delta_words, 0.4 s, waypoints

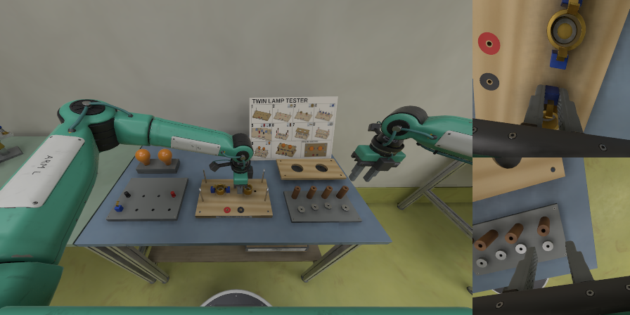R 422 412 352, 0 100 -1, 100 0 -6, 38. L 13 516 383, 0 100 0, -1 0 100, 17. Base. Head 0 42. Camera 553, 0 67 74, 100 0 0

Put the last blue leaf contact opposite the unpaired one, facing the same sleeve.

R right 0 L down 1 tipaway 0 open 13 B500500500 E499500
